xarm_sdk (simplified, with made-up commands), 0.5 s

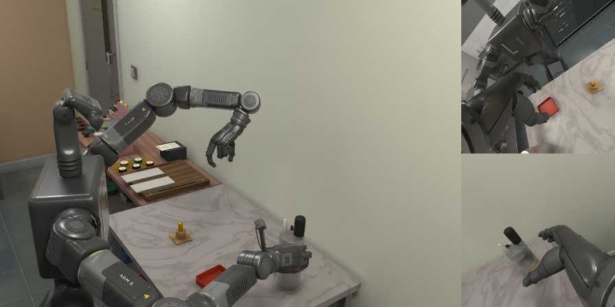R 595 -108 233, 17 86 -48, 98 -18 3, 96, tips 15 -12 123, 21 106 124, 4 106 125, -13 107 122, -28 104 102. L 453 215 394, 1 0 -100, 92 38 1, 56, tips 15 -11 124, 24 -82 126, 6 -82 125, -10 -40 66, -21 -40 60. Base. Camera 203 -1186 1021, 18 90 -39, 98 -19 2
right.set_servo_cartesian([594.5, -107.9, 232.8, 176.4, -61.2, 82.8])
right.set_gripper_position(850)
right.move_thumb(15.0, -12.1, 123.1)
right.move_index(21.1, 105.7, 124.2)
right.move_middle(4.0, 106.3, 125.3)
right.move_ring(-12.5, 106.7, 121.6)
right.move_little(-28.1, 104.4, 102.2)
left.set_servo_cartesian([452.6, 215.1, 393.5, 179.6, 0.3, 112.5])
left.set_gripper_position(495)
left.move_thumb(14.9, -11.2, 124.3)
left.move_index(23.6, -82.0, 125.5)
left.move_middle(6.0, -82.2, 125.3)
left.move_ring(-9.8, -40.4, 66.1)
left.move_little(-20.9, -39.5, 59.6)
base.move(0.0, 0.0, 0.0)

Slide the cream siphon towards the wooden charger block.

right.set_servo_cartesian([631.6, -78.1, 133.5, 179.4, -77.7, 77.6])
right.move_thumb(14.9, -12.0, 123.1)
left.set_servo_cartesian([437.4, 213.4, 330.7, 180.3, 0.2, 72.4])
left.set_gripper_position(496)
left.move_thumb(15.3, -11.2, 124.5)
left.move_middle(6.0, -82.4, 125.3)
left.move_ring(-9.8, -40.6, 66.2)
left.move_little(-21.4, -39.7, 59.7)
base.move(0.1, 0.0, 0.0)
